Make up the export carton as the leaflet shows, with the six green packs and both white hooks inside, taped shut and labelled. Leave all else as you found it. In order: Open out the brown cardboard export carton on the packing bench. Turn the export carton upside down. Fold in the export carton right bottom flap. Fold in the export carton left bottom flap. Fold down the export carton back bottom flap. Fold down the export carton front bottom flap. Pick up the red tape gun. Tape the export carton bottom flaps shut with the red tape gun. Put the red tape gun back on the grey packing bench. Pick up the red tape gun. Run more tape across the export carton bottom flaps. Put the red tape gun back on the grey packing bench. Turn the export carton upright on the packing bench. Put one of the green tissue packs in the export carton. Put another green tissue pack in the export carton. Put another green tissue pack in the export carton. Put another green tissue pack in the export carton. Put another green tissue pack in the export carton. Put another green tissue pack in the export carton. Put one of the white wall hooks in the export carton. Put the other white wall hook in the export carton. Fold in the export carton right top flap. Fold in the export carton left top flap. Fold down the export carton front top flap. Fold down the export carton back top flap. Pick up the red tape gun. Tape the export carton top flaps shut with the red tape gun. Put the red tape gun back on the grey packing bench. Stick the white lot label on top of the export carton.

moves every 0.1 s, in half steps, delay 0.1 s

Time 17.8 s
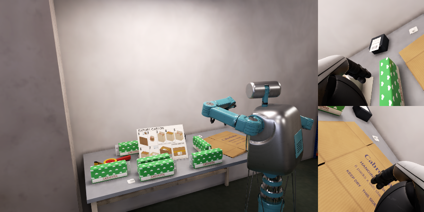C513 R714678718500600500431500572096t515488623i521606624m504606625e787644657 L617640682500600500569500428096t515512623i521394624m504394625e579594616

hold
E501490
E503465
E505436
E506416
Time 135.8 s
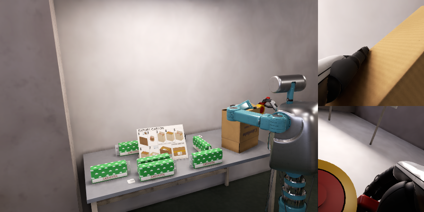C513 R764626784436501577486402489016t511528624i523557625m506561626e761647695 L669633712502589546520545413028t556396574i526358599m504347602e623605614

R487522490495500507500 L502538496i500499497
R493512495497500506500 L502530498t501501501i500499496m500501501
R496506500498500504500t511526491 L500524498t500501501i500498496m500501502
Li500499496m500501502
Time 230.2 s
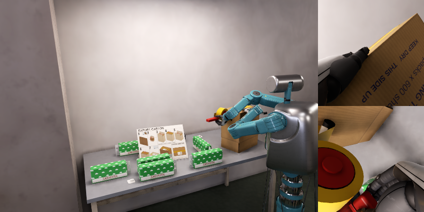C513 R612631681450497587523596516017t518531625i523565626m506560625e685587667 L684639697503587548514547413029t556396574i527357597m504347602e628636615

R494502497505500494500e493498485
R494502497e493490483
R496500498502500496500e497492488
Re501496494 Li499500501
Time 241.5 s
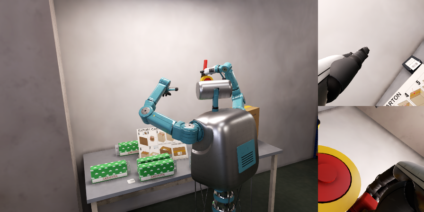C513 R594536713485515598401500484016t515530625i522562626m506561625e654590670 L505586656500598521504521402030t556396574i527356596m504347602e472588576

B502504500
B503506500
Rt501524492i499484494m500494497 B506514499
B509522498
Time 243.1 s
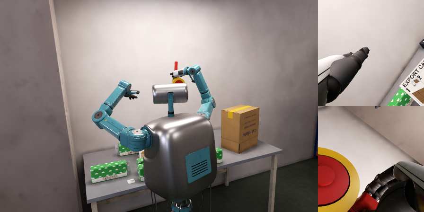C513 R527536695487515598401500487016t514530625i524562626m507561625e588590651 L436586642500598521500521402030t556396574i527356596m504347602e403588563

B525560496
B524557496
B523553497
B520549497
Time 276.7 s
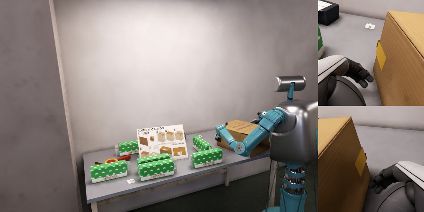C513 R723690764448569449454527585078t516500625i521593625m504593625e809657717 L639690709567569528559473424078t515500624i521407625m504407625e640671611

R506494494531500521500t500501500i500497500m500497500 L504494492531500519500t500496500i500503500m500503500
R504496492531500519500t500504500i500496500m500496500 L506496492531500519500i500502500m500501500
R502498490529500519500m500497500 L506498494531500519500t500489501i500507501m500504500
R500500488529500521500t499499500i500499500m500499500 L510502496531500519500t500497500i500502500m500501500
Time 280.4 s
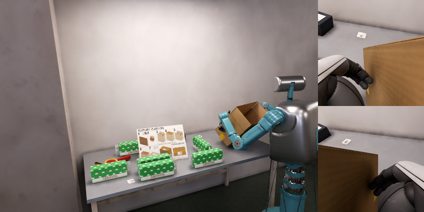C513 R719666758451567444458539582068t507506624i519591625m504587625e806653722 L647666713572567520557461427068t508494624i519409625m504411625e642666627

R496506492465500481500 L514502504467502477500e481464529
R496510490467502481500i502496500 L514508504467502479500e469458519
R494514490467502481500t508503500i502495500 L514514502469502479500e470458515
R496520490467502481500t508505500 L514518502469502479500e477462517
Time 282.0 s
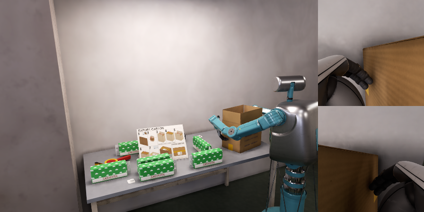C513 R722680755470537412483589543069t507505624i519590625m504589625e787646730 L650680711592537488531411466069t509495624i519411625m504411625e636650639

hold
R492502494
R494502496t508502501i502499501m500501500 L508500502t506501501i502499501m500498500
R500502498t508498501i502502501m500504500 L502500498t506503501i502497501m500497500
R508500504t507496500i502504500m500505500 L494500492t505504500i502496500m500496500
R518500509t507495500m500504500 L484500489t505505500i502496500
R525498515t505496500 L475498485
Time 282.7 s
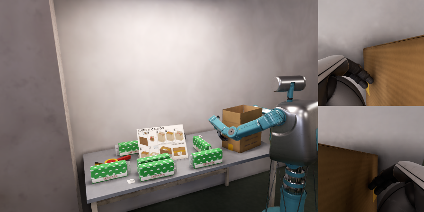C513 R723680755470537412482588543073t512504625i521591626m504591625e788646730 L649680710592537487531411465073t513497625i520409626m504408625e636651639

R527500515t501499500 L475498485
R520500511 L482498489
R512500508 L488500492
R506498504
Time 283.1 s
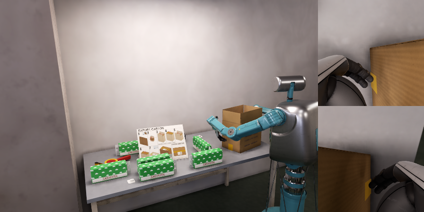C513 R728680758470537412483589543078t516500624i521593625m504593625e790645731 L645680707592537488531411465078t515500625i521406626m504407625e634650637

L498500498
hold
hold
R502490500504500502500 L498488498504500504500
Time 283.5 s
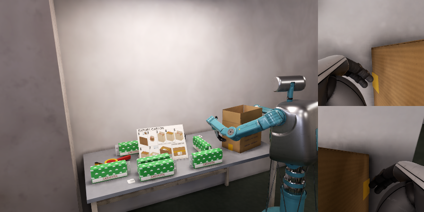C513 R729680758470537412483589543078t515500624i521593625m504593625e790644731 L644680707592537487531411465078t515500625i521406626m504407625e633650637

R506474500510500506500 L498474494510502508500e481498479
R510452496518498509500 L498452488516502511500e471496465
R514436494524498511500 L497434484523502515500e464492455
R516424493529498515500 L497424482527502517500e462486453
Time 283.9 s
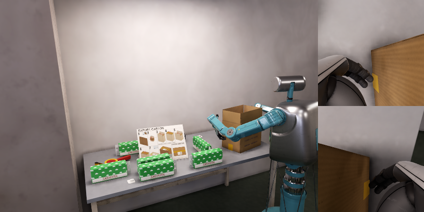C513 R730675758469542415479584550078t515500624i521593625m504593625e795644730 L643675706590542489535416459078t515500625i521406626m504407625e630650632

R518418493531498517500 L497420482529502519500e467484457
R518418493531498517500 L497418482531502519500
R520418493531498517500 L497418482531502519500
R520418493531498517500 L497418480529502519500
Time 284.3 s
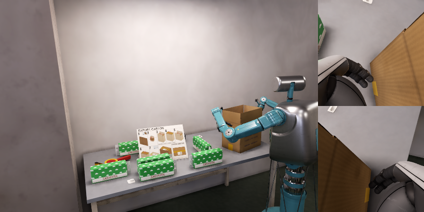C513 R733658757464557426469568567078t515500624i521593625m504593625e807641729 L643658702582557499546432442078t515500625i521406626m504407625e623647623

R518418493531498517500 L499418478529504521500
R518418489533498515500 L501418478527504521500
R520418487532498513500 L501418478527502521500
R522418485532498513500 L503416474527502523500
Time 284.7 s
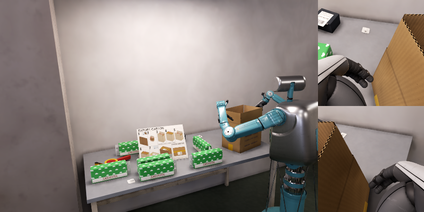C513 R737641756457568441462545580078t515500624i521593625m504593625e816636727 L642641698572568511554454429078t515500625i521406626m504407625e619643618

R521416483532498513500 L505418472527502523500
R521416481532498511500 L505418472525502523500
R521418481534498511500 L505418474525502525500e479456485
R521418481534498511500 L507416474525502525500e475446475
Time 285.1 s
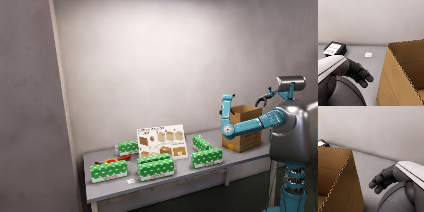C513 R741623753451577459458521588078t515500624i521593625m504593625e823630725 L643623693559577525559480422078t515500625i521406626m504407625e615637615

R521418479532498511500 L507418472525502523500
R517424479530494507500 L503424470521504523500
R509434480528492501500 L501432470513506526500
R497444476524488491500 L497444468503510526500e490446490
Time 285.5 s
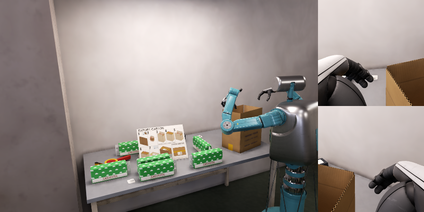C513 R746606750446581478455495589078t515500624i521593625m504593625e828624723 L643606687544581538559505420078t515500625i521406626m504407625e611626612

R489454472521484483500 L493454466495514526500e489438482
R483460469519482479500 L489462462489516526500e491436478
R481464469517480475500e451452532 L489464462487516524500e495438480
R481464469517480475500e457444523 L491464464485514525500e497438482
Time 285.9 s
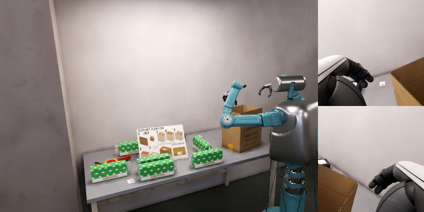C513 R745596744457589487445485582078t515500624i521593625m504593625e820617729 L642596679530590532549514414078t516500625i521406626m504407625e609614609

R481464469517480475500e459442519 L491464462485514527500e501440484
R481464469517480475500e458440515 L491464462485516527500e503444484
R481464467517480475500e460438509 L491464464485516527500e504446486
R483466469517482477500 L491466464487514526500
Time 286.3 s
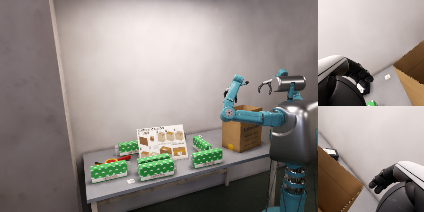C513 R741588738476597494430487571078t515500624i521593625m504593625e811604733 L639588671515597519537512408078t516500625i521406626m504407625e609601605

R485470470517484479500e470446499 L493470466489514524500e507458484
R487478478512488486500e484456495 L493478476491510516500e507462482
R492484486508492490500e492470494 L495486484494506510500e506474486
R496494494 L500494494
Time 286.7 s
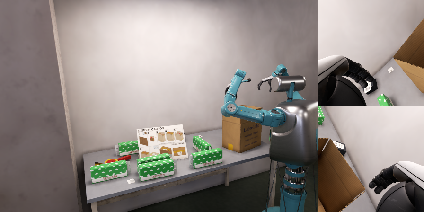C513 R739582732491600504421490561078t515500624i521593625m504593625e804592733 L637582664500600510526509404078t516500625i521406626m504407625e611591602

L500498498498502502500
R500500500
hold
E502500
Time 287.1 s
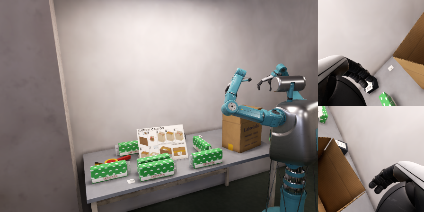C513 R738581731493600505420491559078t515500624i521593625m504593625e804591733 L637581663498600508524508403078t516500625i521406626m504407625e611590601

R500500500500498500500 E514501
E538504
E568508
E598512
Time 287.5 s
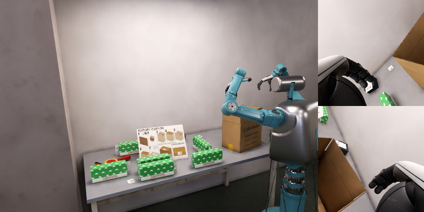C513 R738581731493600505419491558078t515500624i521593625m504593625e804591733 L637581663498600508524508403078t516500625i521406626m504407625e611590601

E624515
E643517
E654518
E656519
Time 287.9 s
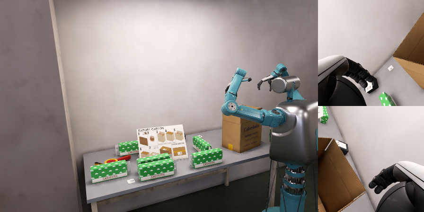C513 R738581731493600505419491558078t515500624i521593625m504593625e804591733 L637581663498600508524508403078t516500625i521406626m504407625e611590601

E649518
E634516
E611513
E582510
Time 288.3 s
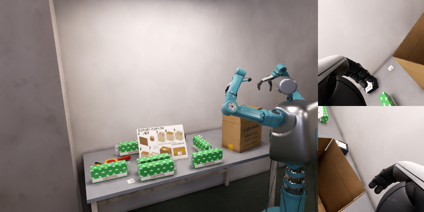C513 R738581731493600505419491558078t515500624i521593625m504593625e804591733 L637581663498600508524508403078t516500625i521406626m504407625e611590601

E549506
hold
hold
hold
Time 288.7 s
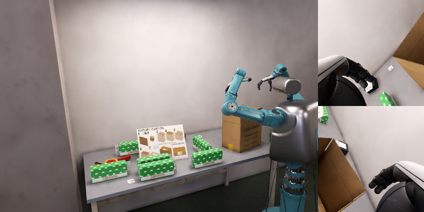C513 R738581731493600505419491558078t515500624i521593625m504593625e804591733 L637581663498600508524508403078t516500625i521406626m504407625e611590601

hold
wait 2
L492512499498498500500t500503500i500497500m500497500e499502484
L482528496496498498500e495510462
L467548491494500499500m500497500e495516442
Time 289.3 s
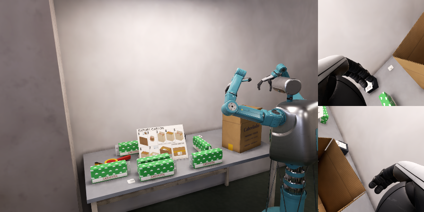C513 R738581731493600505419491558078t515500624i521593625m504593625e804591733 L636582663498600507524508403080t515501625i521405626m504406625e611590600

L455566488490500497500e492532438
L445578487488498495500
L441584487488498497500
L440586485488498497500
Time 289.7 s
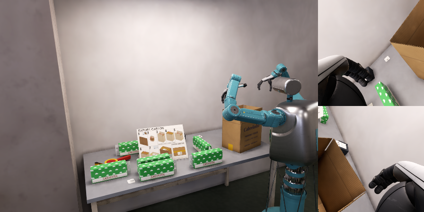C513 R738581731493600505419491558078t515500624i521593625m504593625e804591733 L627595660500600500525500403085t515503625i521403626m504404625e610596588

R500500500 L442586485488498497500
L442586485486498497500
L442586485486498497500
L442586485488498497500
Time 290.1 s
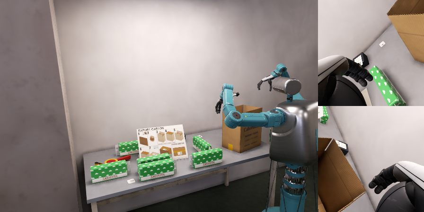C513 R738581731493600505419491558078t515500624i521593625m504593625e804591733 L614614656503600491527490404085t515503625i521403626m504404625e610605579

L440584485488498497500
L440586485488498497500
L441586487488498497500
L443586487486498497500
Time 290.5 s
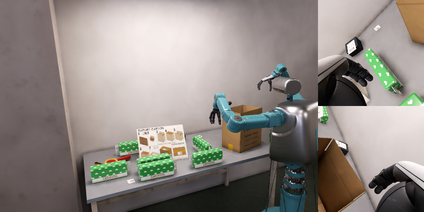C513 R738581731493600505419491558078t515500624i521593625m504593625e804591733 L602633652506598481527480406085t515503625i521403626m504404625e611610573

L442584485486498497500
L447582487488498497500
L451574488490498497500
L463556491492498499500
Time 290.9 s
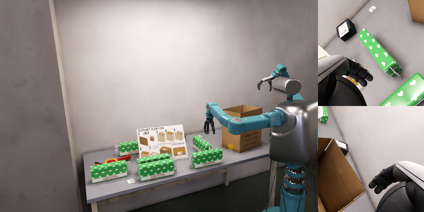C513 R738581731493600505419491558078t515500624i521593625m504593625e804591733 L590651649509595471528470409085t515503625i521403626m504404625e611613574

L475536494
L488518497498500500500
hold
hold
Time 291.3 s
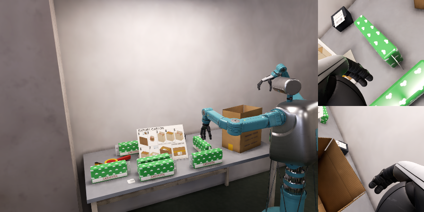C513 R738581731493600505419491558078t515500624i521593625m504593625e804591733 L584660647511594467528466410085t515503625i521403626m504404625e611615576

L500498500
hold
hold
L500512500
L500528500
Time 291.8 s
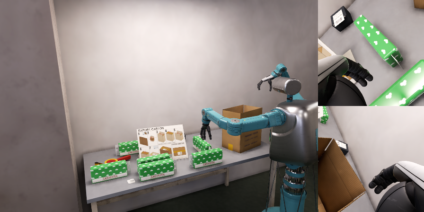C513 R738581731493600505419491558078t515500624i521593625m504593625e803591733 L584660647510594467528466410085t515503625i521403626m504404625e611615576

L500552500
L500570500
L500580500
L500582500
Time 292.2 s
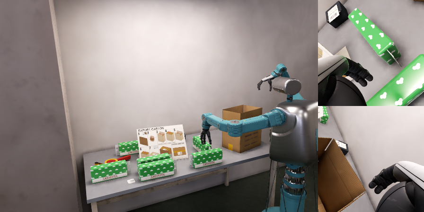C513 R738581731493600505419491558078t515500624i521593625m504593625e804591733 L584672647511594467528465410085t515503625i521403626m504404625e611617575

L500574500e500510504
L500564500
L500552500
L500546498
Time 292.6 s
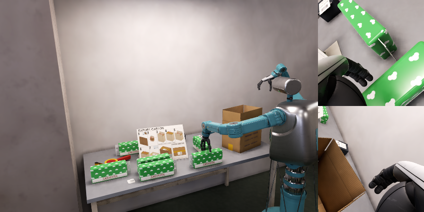C513 R738581731493600505419491558078t515500624i521593625m504593625e804591733 L584687647511594467528465410085t515503625i521403626m504404625e611620576

L500532500
L500520500
L500510500
hold
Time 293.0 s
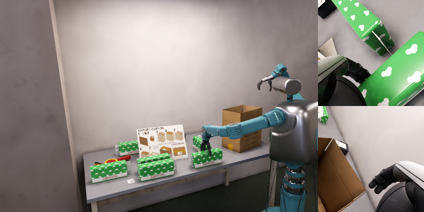C513 R738581731493600505419491558078t515500624i521593625m504593625e804591733 L584693647510594467528466410085t515503625i521403626m504404625e611623577

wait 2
Lt500495500i500505500m500505500
Lt500489500i500510500m500511500
Lt500489500i500511500m500512500
Lt499490500i500511500m500512500
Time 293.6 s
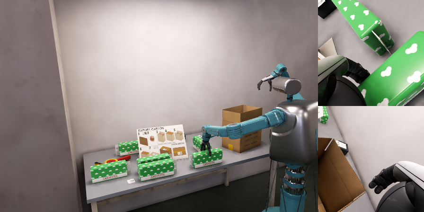C513 R738581731493600505419491558078t515500624i521593625m504593625e804591733 L584693647510594467528466410074t516498625i521409626m504409625e611623577

Lt499490500i500511500m500504500
Lt500501500i500499500m499500500
Lt501490499i499504499m500503499
Lt502479498i499512499m500508499
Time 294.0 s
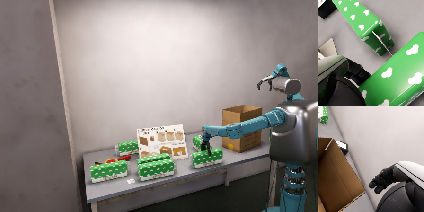C513 R738581731493600505419491558078t515500624i521593625m504593625e804591733 L584693647510594467528466410061t515492625i522416626m504415626e611623577

Lt502471496i499518498m500511498
Lt502474496
Lt502472495i500521497m500515497
Lt502473495
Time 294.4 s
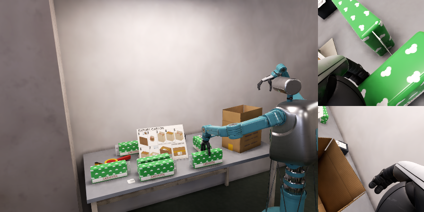C513 R738581731493600505419491558078t515500624i521593625m504593625e804591733 L584693647510594468528466410056t515487624i521416625m504416625e611623577

hold
Li499521497
hold
L500496500
L500488500
L500470500
L500448500
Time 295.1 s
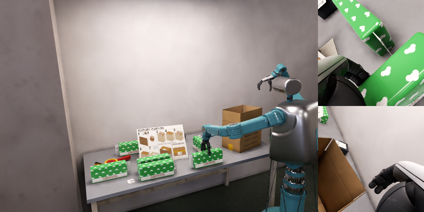C513 R738581731493600505419491558078t515500624i521593625m504593625e804591733 L584692647510594467528466410054t516487624i521419625m504418625e611622577

L500424500t501472495m501511498
L500404500
L500394500
L500392502
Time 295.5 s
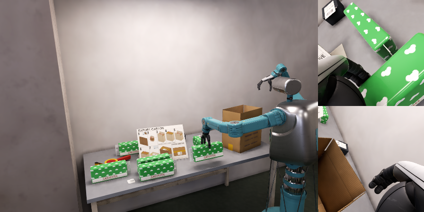C513 R738581731493600505419491558078t515500624i521593625m504593625e804591733 L584675647510594468528466410054t516487624i521419625m504418625e611619575

L500392502
L502390502
L504390502
L506390501e494472523
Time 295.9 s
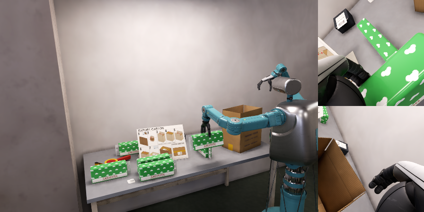C513 R738581731493600505419491558078t515500624i521593625m504593625e804591733 L584651647510594468528466410054t515487624i521419625m504418625e611614576

L506390501e494466527
L506390501e495468533
L506392503
L506392503
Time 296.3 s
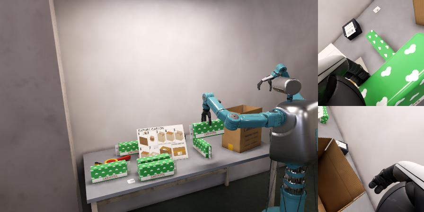C513 R738581731493600505419491558078t515500624i521593625m504593625e804591733 L585628647511594468528466410054t515487624i521419625m504418625e609608582

L506392503e498452544
L510394503e508436539
L520396504e513428531
L535402507e520422518
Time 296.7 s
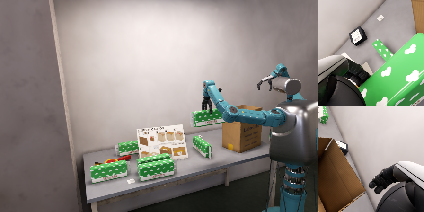C513 R738581731493600505419491558078t515500624i521593625m504593625e804591733 L587605648511594468528466410054t515487624i521419625m504418625e609597591

L549410512e525422510
L562416515e529424507
L568420516e533428509
L568426516e535432511
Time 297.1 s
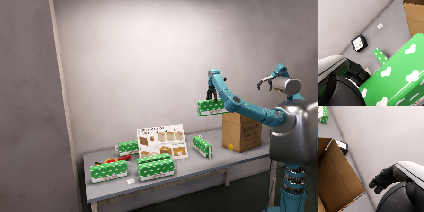C513 R738581731493600505419491558078t515500624i521593625m504593625e804591733 L598586651511594467528466410054t515487624i521419625m504418625e614581594

L558438515e533442509
L539456511e527456508
L523474506
hold
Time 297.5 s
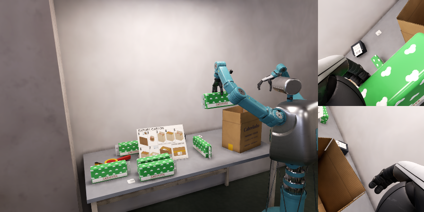C513 R738581731493600505419491558078t515500624i521593625m504593625e804591733 L609574654510594467528466410054t515487624i521419625m504418625e621569596

hold
hold
hold
R502496500 L500494500
R502486498e496490500 L502484498e504484500
